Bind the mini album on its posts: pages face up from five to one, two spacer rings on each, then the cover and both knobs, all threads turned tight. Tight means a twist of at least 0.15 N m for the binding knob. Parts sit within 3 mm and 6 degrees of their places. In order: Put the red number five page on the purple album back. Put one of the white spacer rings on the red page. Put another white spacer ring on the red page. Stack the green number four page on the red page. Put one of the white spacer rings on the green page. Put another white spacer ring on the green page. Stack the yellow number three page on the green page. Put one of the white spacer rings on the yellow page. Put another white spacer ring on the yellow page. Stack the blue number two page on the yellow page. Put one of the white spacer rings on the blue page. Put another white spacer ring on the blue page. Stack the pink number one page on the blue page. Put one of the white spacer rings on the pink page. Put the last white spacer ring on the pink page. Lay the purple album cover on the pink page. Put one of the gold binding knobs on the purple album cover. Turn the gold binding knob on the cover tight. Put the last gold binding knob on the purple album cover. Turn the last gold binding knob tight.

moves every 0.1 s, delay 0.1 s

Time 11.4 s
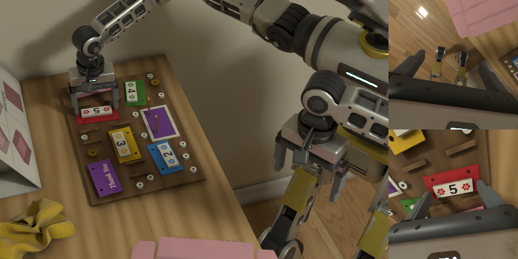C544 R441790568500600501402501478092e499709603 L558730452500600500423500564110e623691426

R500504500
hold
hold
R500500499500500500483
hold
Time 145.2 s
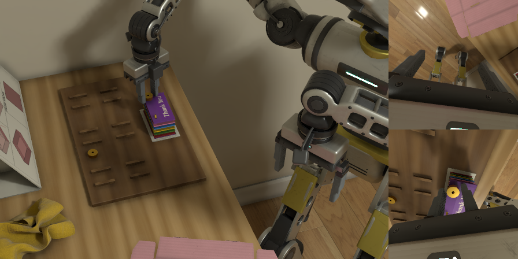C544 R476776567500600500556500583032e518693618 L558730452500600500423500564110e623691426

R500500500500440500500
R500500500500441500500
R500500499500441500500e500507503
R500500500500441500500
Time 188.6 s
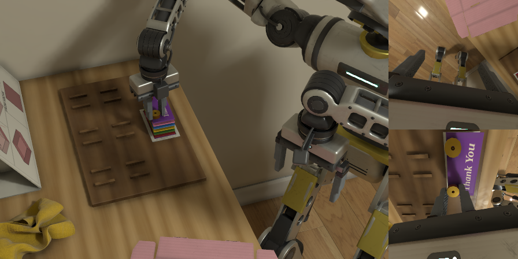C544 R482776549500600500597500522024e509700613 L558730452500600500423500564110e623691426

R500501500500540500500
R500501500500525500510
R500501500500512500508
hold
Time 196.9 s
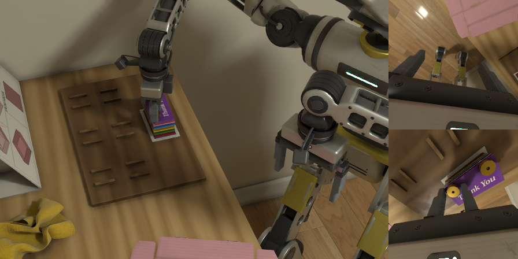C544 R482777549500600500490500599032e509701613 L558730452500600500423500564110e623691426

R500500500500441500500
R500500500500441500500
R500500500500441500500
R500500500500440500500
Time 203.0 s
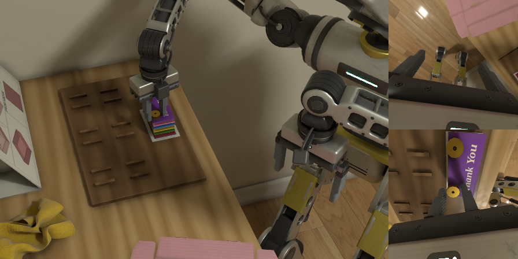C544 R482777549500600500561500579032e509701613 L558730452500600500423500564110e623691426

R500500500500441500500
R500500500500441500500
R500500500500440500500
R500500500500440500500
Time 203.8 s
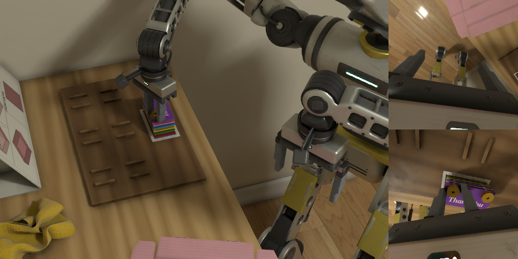C544 R482777549500600500412500547032e509702613 L558730452500600500423500563110e623691426

R500500500500440500500
R500500500500440500500
R500500500500441500500
R500500500500441500500
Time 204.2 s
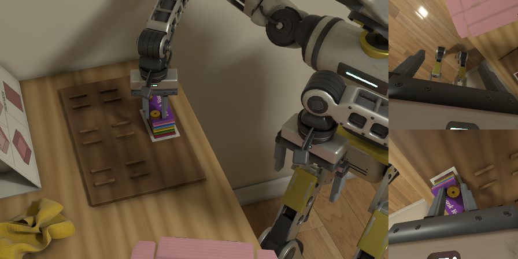C544 R482777549500600500404500473032e509702613 L558730452500600500423500563110e623691426

R500500500500441500500
R500500500500441500500e500503501
R500500500500440500500
R500500500500440500500
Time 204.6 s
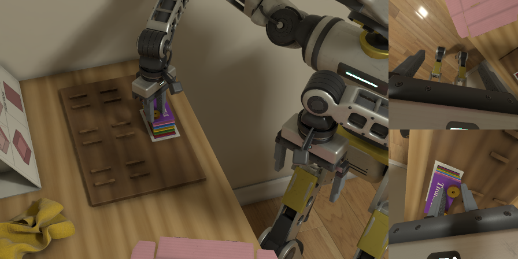C544 R481777549500600500459500409032e509703613 L558730452500600500423500564110e623691426

R500500500500441500500
R500500500500442500500
R500500500500445500500
R500500500500457500500
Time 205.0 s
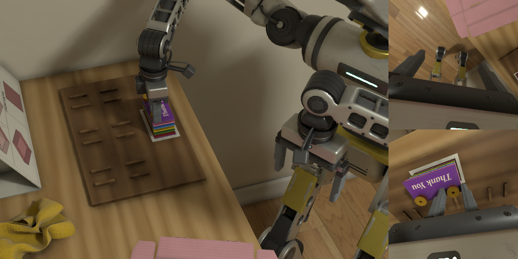C544 R482777549500600500541500409032e509703614 L558730452500600500423500564110e623691426

R500500500500473500486
R500500500500487500500
hold
hold
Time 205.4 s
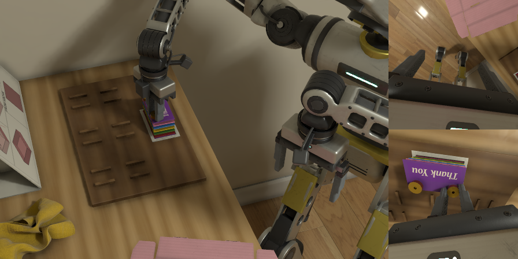C544 R482777549500600500563500422023e509703614 L558730452500600500423500564110e623691426

R500500500500502500500
R500500500500508500500
R500500500500518500500
R500500500500534500500
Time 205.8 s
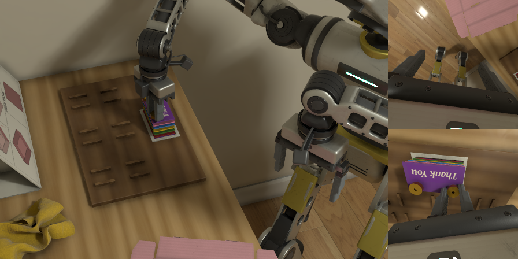C544 R482777549500600500546500411023e509703614 L558730452500600500423500564110e623691426

R500500500500549500500e500503501
R500500500500557500500
R500500500500559500500
R500500500500559500500
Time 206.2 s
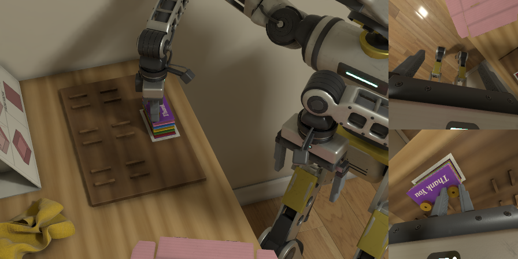C544 R482777549500600500477500403023e509703614 L558730452500600500423500564110e623691426

R500500500500559500500
R500500500500560500500
R500500500500560500500
R500500500500560500500
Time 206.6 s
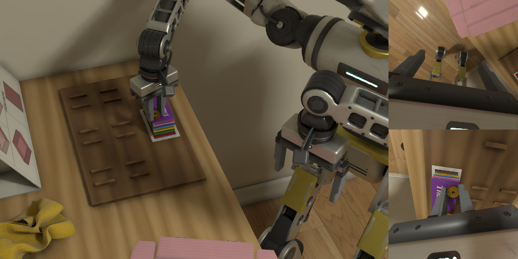C544 R481777549500600500406500465023e509703613 L558730452500600500423500564110e623691426

R500500500500559500500
R500500500500559500500
R500500500500559500500
R500500500500560500500
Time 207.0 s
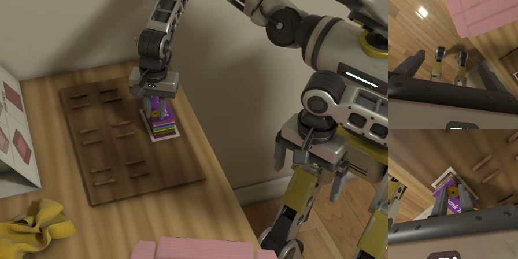C544 R481777549500600500408500539023e509702613 L558730452500600500423500564110e623691426

R500500500500560500500e500502501
R500500500500559500500
R500500500500559500500
R500500500500560500500
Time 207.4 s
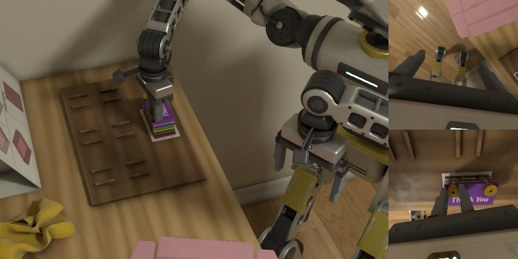C544 R481777549500600500471500596023e509702613 L558730452500600500423500564110e623691426

R500500500500560500500
R500500500500559500500
R500500500500559500500
R500500500500560500500
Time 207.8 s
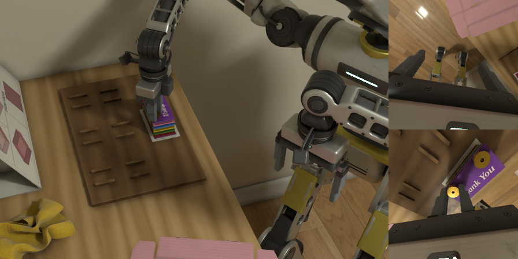C544 R481777549500600500555500584023e509701613 L558730452500600500423500564110e623691426

R500500500500560500500
R500500500500559500500
R500500500500555500500e500501500
R500500500500542500500
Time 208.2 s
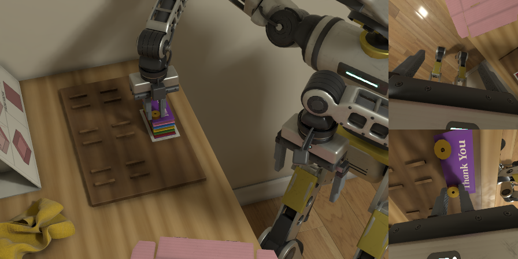C544 R481777549500600500599500514023e509700613 L558731452500600500423500564110e623691426

R500500500500527500510
R500500500500513500500
hold
hold
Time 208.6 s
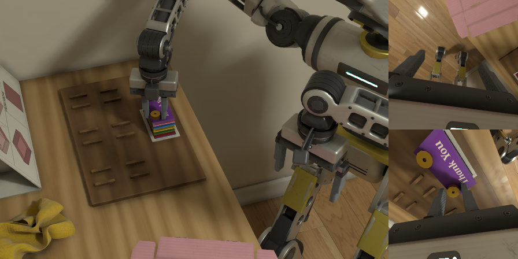C544 R481777549500600500599500489033e509700613 L558730452500600500423500563110e623691426

R500500500500500500500
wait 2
R500500500500492500500
R500500500500482500500
R500500500500466500500
R500500500500452500500
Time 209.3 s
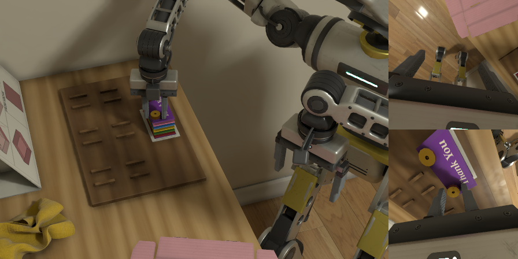C544 R481777549500600500600500507033e509701613 L558730452500600500423500564110e623691426

R500500500500444500500
R500500500500442500500
R500500500500442500500
R500500500500442500500
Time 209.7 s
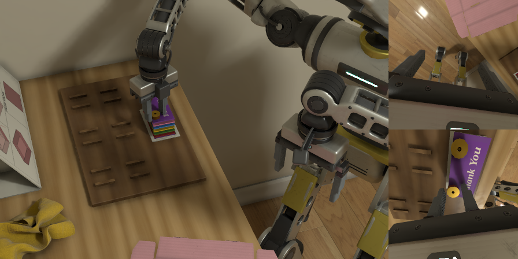C544 R482777549500600500555500584033e509701613 L558730452500600500423500564110e623691426

R500500500500441500500
R500500500500441500500
R500500500500442500500
R500500500500442500500
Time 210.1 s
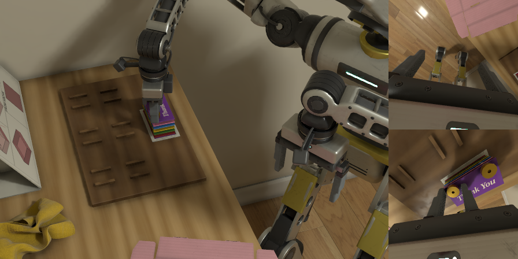C544 R481777549500600500473500596033e509701613 L558730452500600500423500564110e623691426

R500500500500442500500e501503503
R500500500500441500500
R500500500500441500500
R500500500500442500500
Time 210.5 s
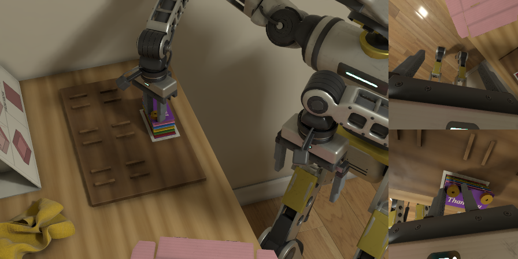C544 R481777549500600500409500542033e509702613 L558730452500600500423500564110e623691426

R500500500500442500500
R500500500500442500500
R500500500500442500500
R500500500500441500500
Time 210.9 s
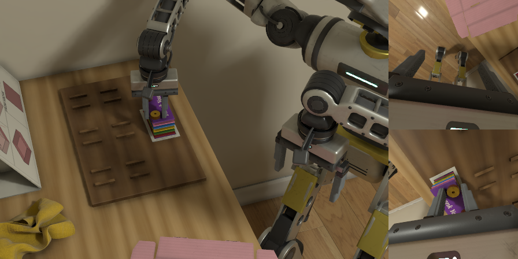C544 R481777549500600500409500459033e509702613 L558730452500600500423500563110e623691426

R500500500500441500500
R500500500500442500500
R500500500500442500500
R500500500500442500500e500505501
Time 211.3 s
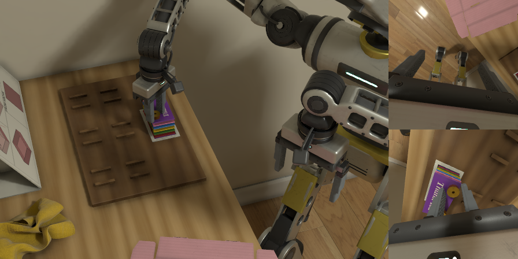C544 R481777549500600500461500408033e509702613 L558730452500600500423500564110e623691426

R500500500500441500500
R500500500501441500500
R500500500501442500500
R500500500500446500500
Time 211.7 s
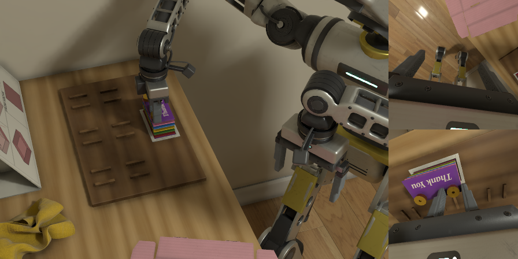C544 R481777549500600500554500416033e509704614 L558730452500600500423500563110e623692426

R500500500500459500500
R500500500500474500479
R500500500500487500500
hold
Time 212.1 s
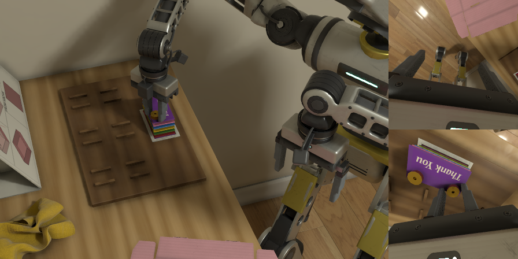C544 R481777549500600500584500445024e509704614 L558730452500600500423500564110e623692426

hold
R500500500500502500500
R500500500500509500500
R500500500500518500500
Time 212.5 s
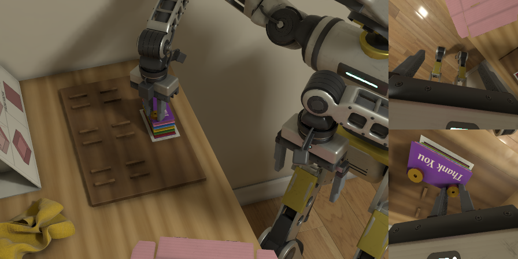C544 R481777549500600500583500445024e509704614 L558730452500600500423500564110e623692426

R500500501500535500500
R500500501500550500500
R500500500500557500500
R500500500500559500500
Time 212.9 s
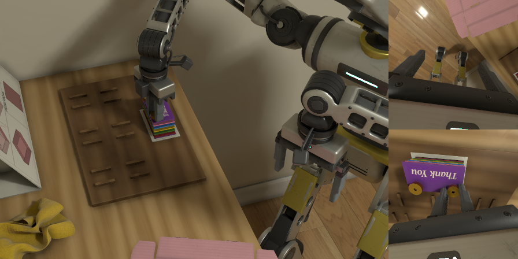C544 R481777549500600500530500405024e509703614 L558730452500600500423500564110e623692426

R500500500500560500500
R500500500500560500500
R500501500500560500500e500503502
R500501500500560500500
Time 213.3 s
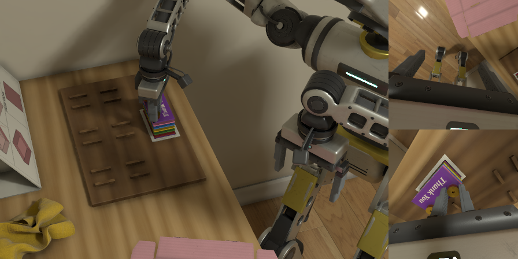C544 R481777549500600500446500416024e509703613 L558730452500600500423500564110e623691426

R500501500499560500500
R500501500499560500500
R500501500500560500500
R500500500500560500500
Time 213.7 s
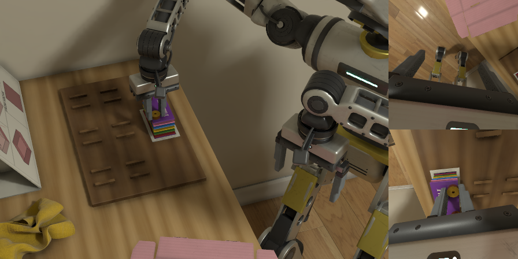C544 R482777550500600500401500488024e509703613 L558730452500600500423500564110e623691426

R500501500500560500500
R500501500500560500500
R500501500500560500500
R500501500500559500500
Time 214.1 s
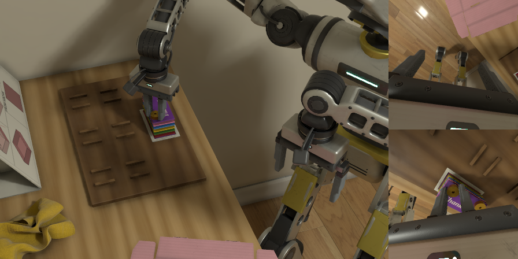C544 R482777549500600500428500569024e509702613 L558730452500600500423500563110e623691426

R500501500500559500500
R500501500500560500500
R500500500500560500500
R500500500500560500500e500503501
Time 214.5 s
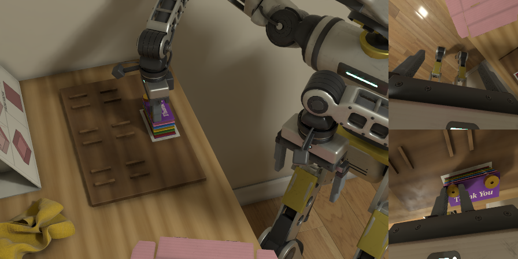C544 R482777549500600500495500600022e509701613 L558730452500600500423500563110e623691426

R500500500500561500500
R500501500500561500500
R499501500500560500500
R500501500500557500500
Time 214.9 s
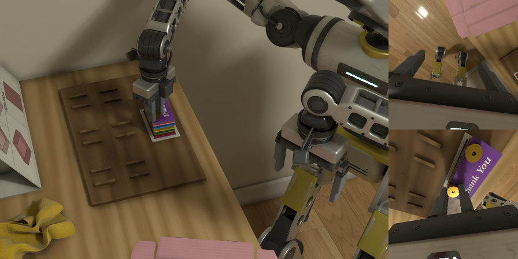C544 R482777549500600500573500568022e509701613 L558730452500600500423500563110e623691426

R500501500500545500500
R500501500500529500500
R500500500500514500500
R500500500500505500500
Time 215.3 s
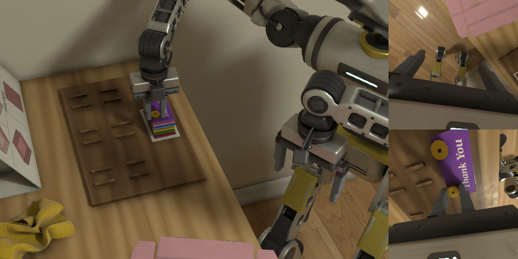C544 R482777549500600500598500520024e509701613 L558730452500600500423500564110e623691426

hold
hold
R500500500500508500500
R500500500500515500500
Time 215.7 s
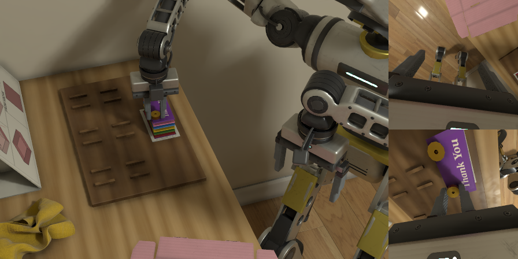C544 R482777549500600500599500514024e509701613 L558730452500600500423500564110e623691426

R500500500500518500500
R500500500500517500500
R500500500500511500500
hold
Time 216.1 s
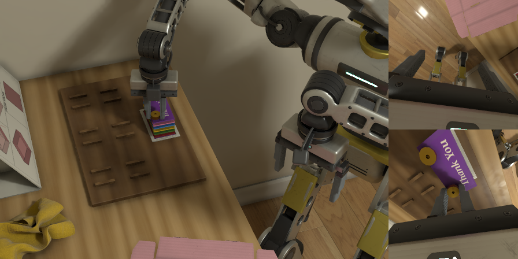C544 R482777549500600500600500493023e509701613 L558730452500600500423500564110e623691426

hold
R500500501500500500511
hold
R500500500
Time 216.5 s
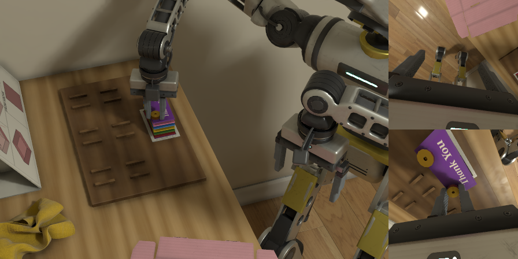C544 R482777550500600500600500491034e509700613 L558730452500600500423500564110e623691426

hold
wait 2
R500498500
R500493500500500500540
R500484500500500500540
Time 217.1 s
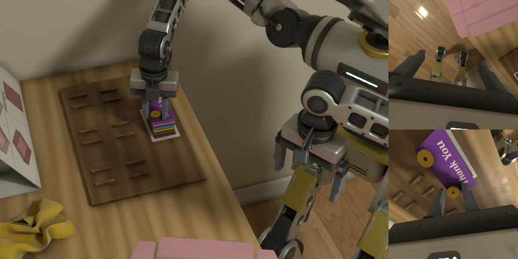C544 R482776549500600500600500491045e509700613 L558730452500600500423500564110e623691426

R500475500500500500540
R500469500500500500536
R500467500
R500466500
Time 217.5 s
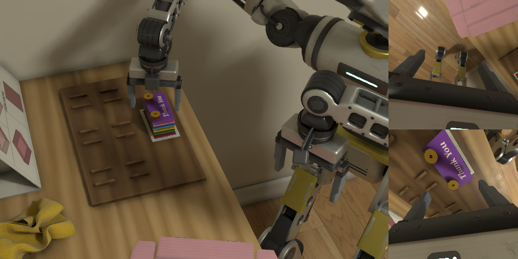C544 R482765549500600500600500491110e512697614 L558730452500600500423500563110e623691426

R500466500
R500468500
R500471500e500501501
R500481500e499502500
